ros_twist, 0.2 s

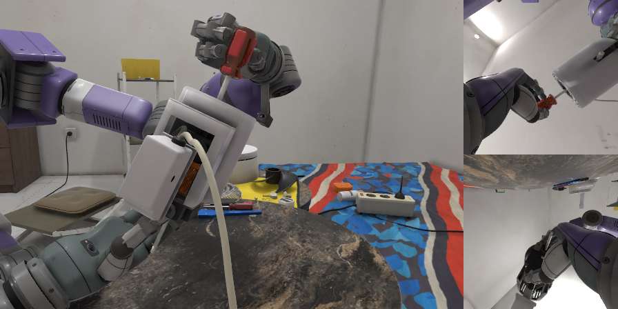R 702 108 240, 55 46 69, -41 88 -26, 75, tips 23 4 124, 21 95 126, 4 94 125, -13 93 121. L 734 174 404, 74 -67 1, 64 70 -32, 19, tips 16 -30 124, 23 -64 126, 6 -63 125, -10 -43 55. Camera 960 -124 375, -60 77 -23, 79 62 2

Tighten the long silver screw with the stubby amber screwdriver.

right_twist: {linear: {x: 0.001, y: -0.003, z: 0.000}, angular: {x: 0.00, y: 0.00, z: 0.00}}
right_gripper: {position: 0.061}
right_thumb: {thumb_x: 0.000, thumb_y: 0.000, thumb_z: 0.000}
right_index: {index_x: 0.000, index_y: 0.000, index_z: 0.000}
right_middle: {middle_x: 0.000, middle_y: 0.000, middle_z: 0.000}
right_ring: {ring_x: 0.000, ring_y: 0.000, ring_z: 0.000}
left_twist: {linear: {x: 0.009, y: -0.016, z: 0.007}, angular: {x: 0.41, y: 0.49, z: 1.03}}
left_gripper: {position: 0.004}
left_thumb: {thumb_x: 0.000, thumb_y: 0.000, thumb_z: 0.000}
left_index: {index_x: 0.000, index_y: 0.000, index_z: 0.000}
left_middle: {middle_x: 0.000, middle_y: 0.000, middle_z: 0.000}
left_ring: {ring_x: 0.000, ring_y: 0.000, ring_z: 0.000}
